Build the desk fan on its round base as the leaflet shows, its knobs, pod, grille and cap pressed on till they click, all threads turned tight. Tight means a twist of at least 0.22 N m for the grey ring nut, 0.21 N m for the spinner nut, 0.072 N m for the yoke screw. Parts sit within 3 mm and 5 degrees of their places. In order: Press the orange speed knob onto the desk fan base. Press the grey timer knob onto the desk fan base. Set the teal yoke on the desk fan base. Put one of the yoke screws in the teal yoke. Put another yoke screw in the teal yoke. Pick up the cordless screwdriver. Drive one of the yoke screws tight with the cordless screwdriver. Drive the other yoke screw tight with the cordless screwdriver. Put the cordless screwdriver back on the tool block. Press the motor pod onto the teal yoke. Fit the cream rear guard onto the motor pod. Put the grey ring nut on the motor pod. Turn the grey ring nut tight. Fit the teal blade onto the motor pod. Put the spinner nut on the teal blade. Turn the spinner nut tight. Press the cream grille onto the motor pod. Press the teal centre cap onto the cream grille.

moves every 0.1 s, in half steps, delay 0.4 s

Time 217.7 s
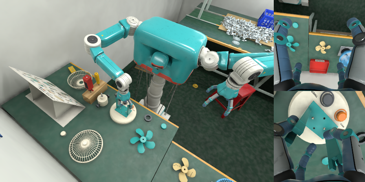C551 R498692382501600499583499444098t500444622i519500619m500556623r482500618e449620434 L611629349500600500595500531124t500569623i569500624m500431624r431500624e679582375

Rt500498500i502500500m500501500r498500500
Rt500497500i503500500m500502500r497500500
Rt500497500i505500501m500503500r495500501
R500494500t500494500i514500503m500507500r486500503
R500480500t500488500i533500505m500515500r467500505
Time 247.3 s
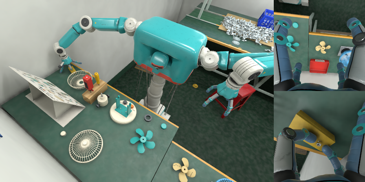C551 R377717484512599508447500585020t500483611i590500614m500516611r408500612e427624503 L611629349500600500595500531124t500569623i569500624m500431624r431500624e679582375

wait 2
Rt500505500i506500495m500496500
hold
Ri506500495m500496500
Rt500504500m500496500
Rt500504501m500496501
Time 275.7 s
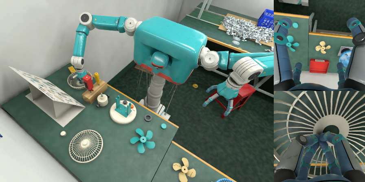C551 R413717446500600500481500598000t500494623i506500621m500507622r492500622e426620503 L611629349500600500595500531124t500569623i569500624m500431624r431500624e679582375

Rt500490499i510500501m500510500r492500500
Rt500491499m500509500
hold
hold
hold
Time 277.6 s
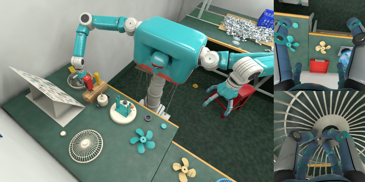C551 R413718447500600500481500598020t500484623i517500623m500517623r484500623e426620503 L611629349500600500595500531124t500569623i569500624m500431624r431500624e679582375

R491498504
R491498504
R488498503
R488498503
R491496504
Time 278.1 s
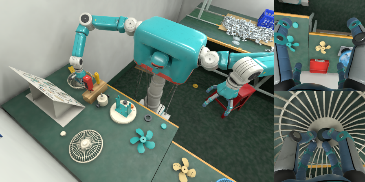C551 R410718447500600500482500598020t500484623i517500623m500517623r484500623e426620503 L611629349500600500595500531124t500569623i569500624m500431624r431500624e679582375

R493494503
R496490502
R500484500
R503480501
R503480501
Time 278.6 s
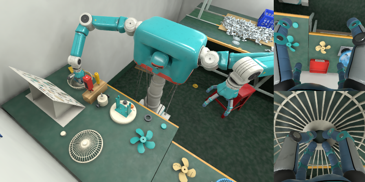C551 R407718448500600500481500598020t500484623i517500623m500517623r484500623e426621503 L611629349500600500595500531124t500569623i569500624m500431624r431500624e679582375

hold
R500494500
hold
hold
R500488500t500497500i502500500m500502500r497500500
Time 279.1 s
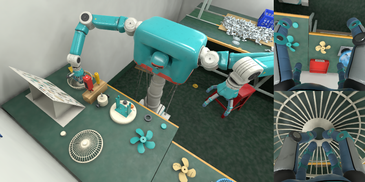C551 R407714448500600500481500598020t500484623i517500623m500517623r484500623e427619505 L611629349500600500595500531124t500569623i569500624m500431624r431500624e679582375

R502480499t500495500i504500500m500504500r495500500
R502476499501500497500i504500500m500505500
R502476499t500496500i504500500r496500500e500484500 Le501500502
R500476500500500500500t500497500i504500500m500504500r496500500
R500478500m500503500
R500486500
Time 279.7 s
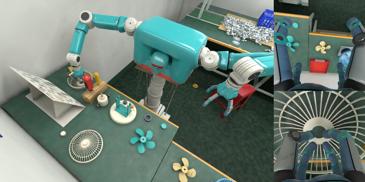C551 R407712448500600500481500598025t500480623i519500623m500519623r481500623e427617505 L611629349500600500595500531124t500569623i569500624m500431624r431500624e679582375

hold
hold
R508504499
R516512496t500505499i493500498m500493498r507500498
R519518494t500503500i497500500m500497500r503500500
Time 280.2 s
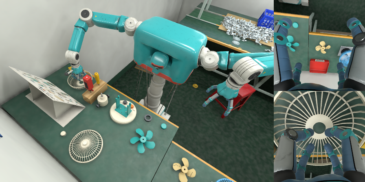C551 R407707448500600500482500598033t500477623i523500623m500523623r476500623e427614506 L611629349500600500595500531124t500569623i569500624m500431624r431500624e679582375

R519518494t500506498i491500497m500490497r509500497
R519516494t500515493i478500489m500478489r522500489
R517514493t500502499i498500499m500497499r503500499
R509508496t500508497i489500495m500489495r511500495
Rt500492505i511500506m500511506r489500506
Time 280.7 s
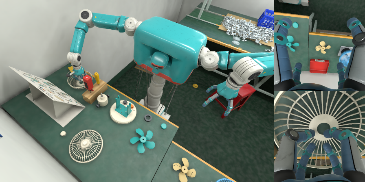C551 R411711446500600500481500598025t500480622i519500622m500519622r481500622e426616504 L611629349500600500595500531124t500569623i569500624m500431624r431500624e679582375

hold
hold
R503502503500498500500t500499501i504500502m500503502r496500502
R503508503t500506497i493500497m500492497r507500497
R503510503500496500500t500504499i498500500m500497500r503500500
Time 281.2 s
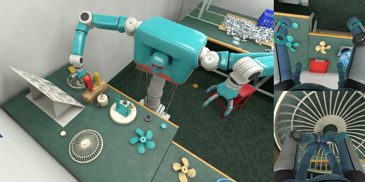C551 R413713445500600500481500598017t500484622i514500621m500514621r486500621e426618503 L611629349500600500595500531124t500569623i569500624m500431624r431500624e679582375

R503508501499496503500t500504500i497500500m500497500r504500500
Rt500507497i490500495m500489494r510500495
Rt500519488i473500481m500472480r527500481
Rt500502499i497500499m500496499r503500499
Rt500500501i499500500m500498500r502500500
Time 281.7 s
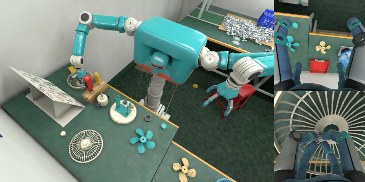C551 R413715446500600500479500598015t500486622i515500622m500514622r486500622e426619503 L611629349500600500595500531124t500569623i569500624m500431624r431500624e679582375

Rt500496503i505500503m500504503r496500503
Rt500496502i505500503m500504502r495500503
R501498502t500503498i495500498m500494497r506500497
Rt500497501i503500502m500504502r497500502
Rt500498502r497500502
R500502500i504500503
R500504500
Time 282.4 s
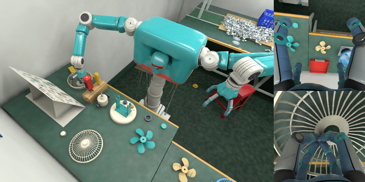C551 R413716446499600500479500598007t500489621i511500621m500509621r490500621e426619503 L611629349500600500595500531124t500569623i569500624m500431624r431500624e679582375

R500506500
R501506502
R503506501
R501506502
hold
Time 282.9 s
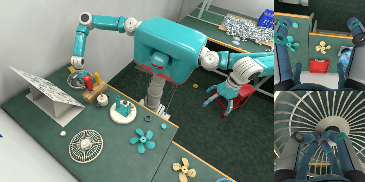C551 R413717446499600500479500598012t500487623i513500623m500513623r487500623e426619503 L611629349500600500595500531124t500569623i569500624m500431624r431500624e679582375

hold
Rt500499500
hold
Rt500503500i496500500m500497500r503500500
R500498500t500503498i495500497m500496498r504500498
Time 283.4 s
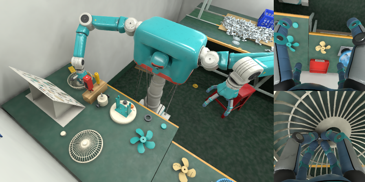C551 R413718446499600500479500598012t500487623i513500623m500513623r487500623e426620502 L611629349500600500595500531124t500569623i569500624m500431624r431500624e679582375

Rt500504498i494500497m500495498r505500498
Rt500503498i495500497m500496498r505500497
Rt500502500r504500499
hold
hold
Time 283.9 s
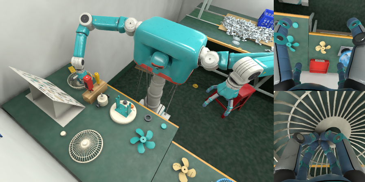C551 R413718446499600500479500598006t500490622i510500622m500510622r490500622e426620502 L611629349500600500595500531124t500569623i569500624m500431624r431500624e679582375

R501498502
Rt500502499
hold
hold
R496498502
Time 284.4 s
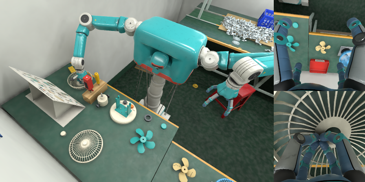C551 R413718446499600500479500598005t500491622i510500622m500509621r491500622e426620502 L611629349500600500595500531124t500569623i569500624m500431624r431500624e679582375

R494500502
R493500503
R493500503
R492500506
R492500506
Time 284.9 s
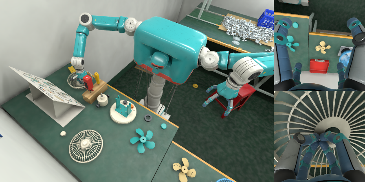C551 R413718446499600500479500598005t500491622i510500622m500509621r491500622e426620503 L611629349500600500595500531124t500569623i569500624m500431624r431500624e679582375

R491500504
R491500504
R491500504
R491500504
R491500504
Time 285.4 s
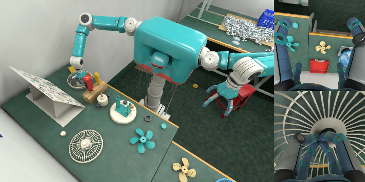C551 R411718447499600500479500598005t500491622i510500622m500509621r491500622e426620503 L612629349500600500595500531124t500569623i569500624m500431624r431500624e679582375

R493500503
R493498503i497500499m501499500r503500498
R493496503m501499500
R493496503m501499500
R493498503m501498499
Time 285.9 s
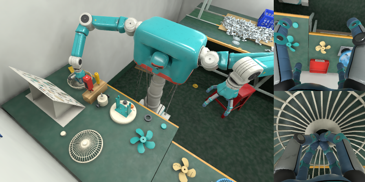C551 R408718448499600500479500598005t500491622i510500622m500509621r491500622e426621503 L611629349500600500595500531124t500569623i569500624m500431624r431500624e679582375

R494498502m501498499
Rm501498499
Rt500502499m501499500
Rm501499500
Rm501499500r502500499
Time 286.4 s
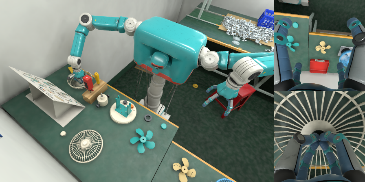C551 R406718448499600500479500598005t500491622i510500622m500509622r491500622e426621503 L611629349500600500595500531124t500569623i569500624m500431624r431500624e679582375

R502496499t500501500i499500500r501500500
Rt500499500i501500500m500501500r499500500
R500494500t500497500i502500500m500502500r498500500
Rt500500499i500500499m500500499r500500499
R501494502t500495500i505500500m500505500r495500500
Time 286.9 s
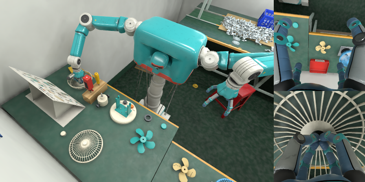C551 R406718448499600500479500598005t500491622i510500622m500509622r490500622e426621503 L611629349500600500595500531124t500569623i569500624m500431624r431500624e679582375

Rt500495501i505500501m500505501r495500501
R500494500t500489501i510500501m500511501r489500501
Ri508500501m500509501
hold
R501496502t500497500i504500500m500504500r496500500
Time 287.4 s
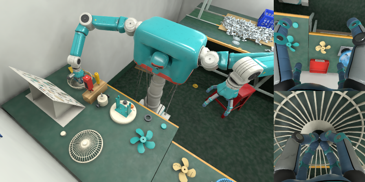C551 R406717448499600500479500598013t500487622i513500622m500513622r487500622e426620503 L611629349500600500595500531124t500569623i569500624m500431624r431500624e679582375

R503488501t500497500i504500500m500504500r496500500
R506478500t500496500i505500500m500505500r495500500
R506474500t500496500i505500500
R506474500t500496500i505500500m500505500r496500500
R506476500t500496500i504500500m500504500r496500500
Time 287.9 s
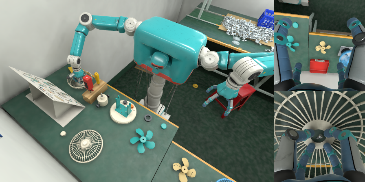C551 R407716448499600500479500598031t500478623i522500623m500522623r478500623e426620504 L611629349500600500595500531124t500569623i569500624m500431624r431500624e679582375

R506478500
R504484498
hold
hold
hold
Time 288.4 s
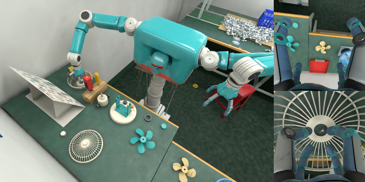C551 R408710448499600500479500598043t500472623i528500623m500528623r472500623e427616506 L611629349500600500595500531124t500569623i569500624m500431624r431500624e679582375

R503474501500492500500
R507452501499482503500
R526452504496464506500e507462523
R545466509496446510500
R548480525497438512500
R542492543499436513500
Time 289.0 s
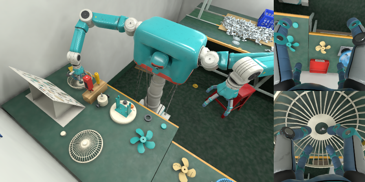C551 R408706447499600500475500597044t500471623i529500623m500529623r471500623e427613508 L611629349500600500595500531124t500569623i569500624m500431624r431500624e679582375

R534496555500436515500
R532492556500436515500
R540488544501440517500
R546488526501444519500
R534500509502452514500
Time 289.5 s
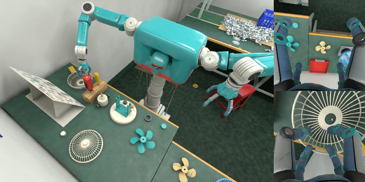C551 R419700454490599494430497571044t500471623i529500623m500529623r471500623e431605519 L611629349500600500595500531124t500569623i569500624m500431624r431500624e679582375

R518514501502466510500
R506512500502482506500
R502504499
hold
hold
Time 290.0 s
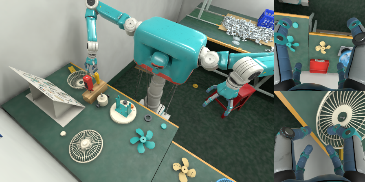C551 R428699462480597486405484528044t500471623i529500623m500529623r471500623e435602525 L612629349500600500595500531124t500569623i569500624m500431624r431500624e679582375

R496512500
R491528499
R490536498
R490536496499500503500
R492530497
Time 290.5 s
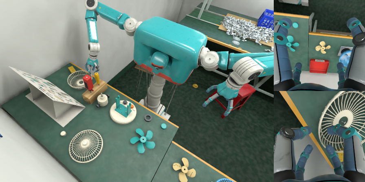C551 R428701461479597486404482523044t500471623i529500623m500529623r471500623e434603524 L611629349500600500595500531124t500569623i569500624m500431624r431500624e679582375

R497522497
R497510499
hold
hold
Rt500503500i496500500m500496500r503500500
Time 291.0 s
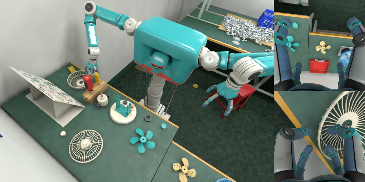C551 R426710461478597486404481523044t500471623i529500623m500529623r471500623e432609521 L611629349500600500595500531124t500569623i569500624m500431624r431500624e679582375

Rt500504500i495500500r504500500
Rt500504500m500496500r504500500
Rt500504500i495500500m500495500r504500500
Rt500504500i495500500r504500500
Rt500504500i495500500m500495500r504500500
Rt500504500i495500500m500495500r504500500
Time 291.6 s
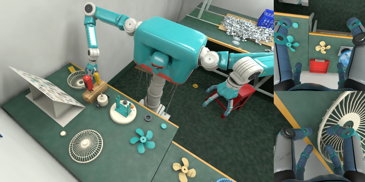C551 R426711460478597486404481523038t500474623i525500623m500526623r474500623e432610521 L611629349500600500595500531124t500569623i569500624m500431624r431500624e679582375

Rt500504500i495500500m500495500r504500500
Rt500504500i495500500m500495500r504500500
Rt500504500i495500500m500495500r504500500
Rt500504500i495500500m500495500r504500500
Rt500504500i495500500m500495500r505500500
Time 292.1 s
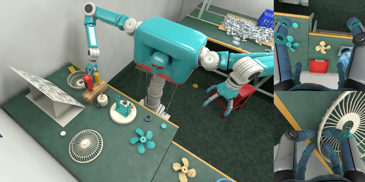C551 R426711460478597486404481523027t500480623i519500623m500520623r479500623e432610521 L611629349500600500595500531124t500569623i569500624m500431624r431500624e679582375

Rt500504500i495500500m500495500r505500500
Rt500504500i494500500m500495500r505500500
Rt500504500i494500500m500495500r505500500
Rt500504500i494500500m500494500r505500500
Rt500501500i499500499m500494500r503500500
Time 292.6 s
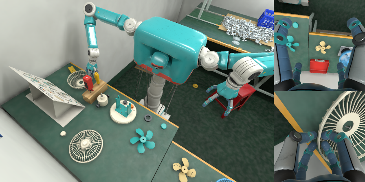C551 R426711460478596486404481523014t500486623i512500623m500513623r485500623e432610521 L611629349500600500595500531124t500569623i569500624m500431624r431500624e679582375

Ri496500498m500496499r502500499
Rt500513492i478500485m500480486r520500487
Rt500525482i464500469m500467469r534500471
Rt500531473i458500453m500461454r540500457
Rt500528475i459500454m500462456r539500459
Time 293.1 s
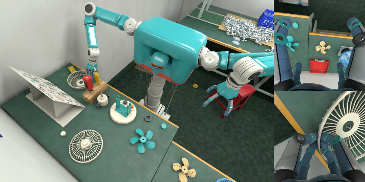C551 R426711460478597486404481523006t500489624i509500624m500508625r489500624e432609521 L611629349500600500595500531124t500569623i569500624m500431624r431500624e679582375

Rt500527476
Ri460500455m500462457
hold
hold
R500478500
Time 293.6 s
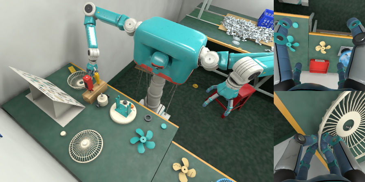C551 R426711460478597486404481523000t500493621i506500623m500506623r492500622e432610521 L611629349500600500595500531124t500569623i569500624m500431624r431500624e679582375

R500456500
R498432494
R496416486502502499500
R490406472501502497500
R485402459501500497500
R484400452503500497500
R487398453
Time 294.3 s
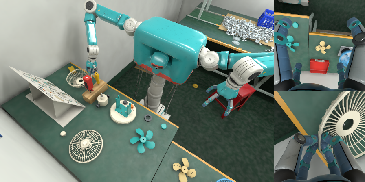C551 R425701459478597486405481523000t500493621i506500623m500506623r492500622e434603524 L611629349500600500595500531124t500569623i569500624m500431624r431500624e679582375

R492396456
R497394458t500526478
R504394457498500501500e496480480
R510398457497500503500
R514404455
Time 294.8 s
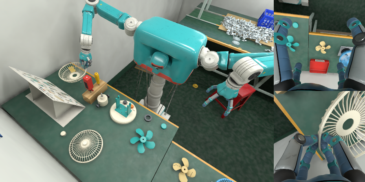C551 R422674448480597488404483523000t500493621i506500623m500506623r492500622e435597523 L611629349500600500595500531124t500569623i569500624m500431624r431500624e679582375

R516414456499500503500
R517432463
R514452472498500501500
R509474485
hold
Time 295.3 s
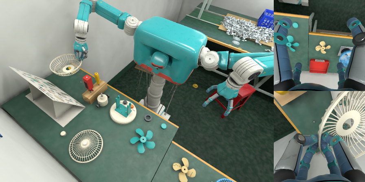C551 R424647436479597487404482523000t500493621i506500623m500506623r492500622e433593515 L611629349500600500595500531124t500569623i569500624m500431624r431500624e679582375

hold
R500498500
B500500501
B500500508
B499500523
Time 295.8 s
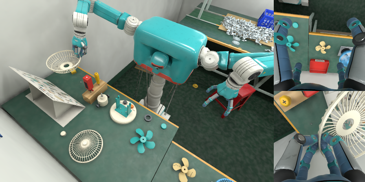C551 R426639431478597486404482523000t500493621i506500623m500506623r492500622e432592511 L611629349500600500595500531124t500569623i569500624m500431624r431500624e679582375

B499500540
R504496500 L506498504 B499501554
B499502564
B499503571
R500498500 B498504571
B498506568
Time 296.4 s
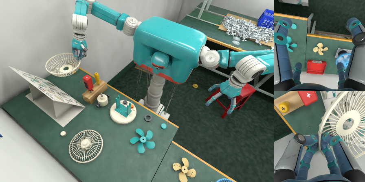C551 R428639421479597484403482516000t500493621i506500623m500506623r492500622e427592498 L619629354500600500593500538124t500569623i569500624m500431624r431500624e686582388

R500496500 B499508561
B499510550
R500498500i460501454m501462456r538501458 L500498498 B499511535
Ri460501454m501462456r538501458 B500512520
Ri460501454m501462456r538501458
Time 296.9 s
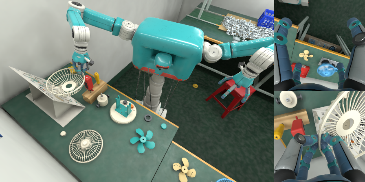C551 R440639390484597480402482492000t500493621i506500623m500506623r492500622e420592464 L642629371500600500581500559124t500569623i569500624m500431624r431500624e698581420

R498496504t501525479i460501454m501462456r538501459 L498498500
Ri460501454m501462456r538501459
Ri460501454m501462456r538501459
Ri460501454m501462456r538501459
Ri460501454m501462456r538501459
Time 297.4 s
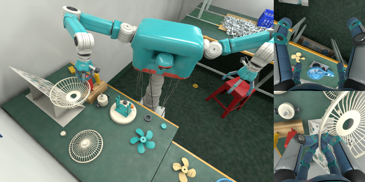C551 R446639381485597479403482484000t500493621i506500623m500506623r492500622e420592457 L648629377500600500576500565124t500569623i569500624m500431624r431500624e700582428

Ri460501454m501462456r538501459
Rt501525479i460501454m501462456r538501458
Rt501525479i460501454m501462456r538501458
Rt501525479i460501454m501462456r538501458 B500500500
R510508488500496500500t501525479i460501454m501462456r538501459
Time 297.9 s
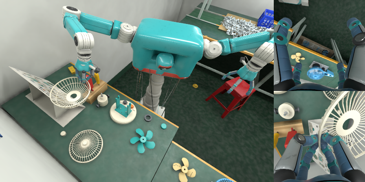C551 R446639381486597479403482484000t500493621i506500623m500506623r492500622e420592456 L649629378500600500576500566124t500569623i569500624m500431624r431500624e700582428

R526520472500488500500t501525479i460501454m501462456r538502459
R540540448502480500500t501525479i460501453m501462456r538502458
R550554430504474502500t501525479i460501453m501462456r538502458 L498500494
R556562426502470502500t501525479i460501453m501462456r538502458
R560564426500468500500t501525479i460501453m501462456r538502458
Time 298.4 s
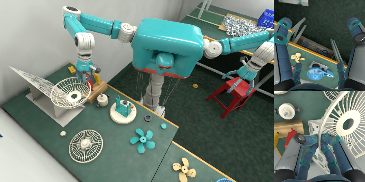C551 R448640379486597478403482481000t500493621i506500623m500506623r492500622e420593452 L649629379500600500575500566124t500569623i569500624m500431624r431500624e700582429

R560568426500468500500t501525479i460501453m501462456r538502458
R559570424502468502500i460501454m501462456r538502459
R561568422500468500500i460501454m501462456r538502459e547540418
R563564422498466498500t501525480i460501454m501462456r538502459
R563556420496466498500t501525480i460502454m501462456r538502459
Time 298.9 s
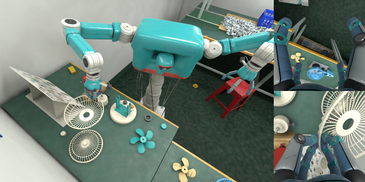C551 R462657360492597478412483456000t500493621i506500623m500506623r492500622e426603429 L649629378500600500575500566124t500569623i569500624m500431624r431500624e700582428

R565552418496468498500t501525480i460502454m501462456r538502459
R562554420496468498500t501525480i460502454m501462456r538502459
R558560426496468498500t501525480i460502454m501462456r538502459
R542560446496472500500t501525480i460502454m501462456r538502459
R524556470496478500500t501525480i460502454m501462456r538502459
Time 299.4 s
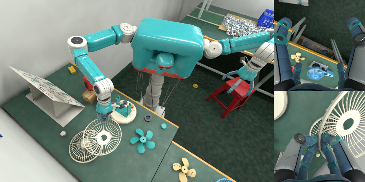C551 R479675338499597477429483432000t500493621i506500623m500506623r492500622e441615408 L648629378500600500575500566124t500569623i569500624m500431624r431500624e700582428

R510538488496488500500t501525480i460502454m501462456r538502459 L502496504
R504512496t501525480i460502454m501462456r538502459
Rt501525480i460502454m501462456r538502459
Rt501525480i460502454m501462456r538502459 L500498502
Rt501525480i460502454m501462456r538502459
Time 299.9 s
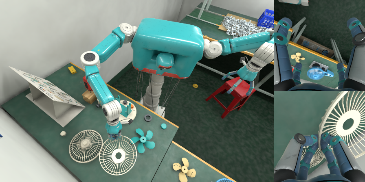C551 R491691323506597475448482417000t500493621i506500623m500506623r492500622e454626399 L648629378500600500576500566124t500569623i569500624m500431624r431500624e700582428

Rt501525480i460502453m501462456r538502458
R498500502498500502500t501525480i460502453m501462456r538502458
R498514506492500508500t501525480i460502453m501462456r538502459
R496528510488500510500t501525480i460502453m501462456r538502459e492506504
R498542508492500506500t501525480i460502453m501462456r538502459e498514504
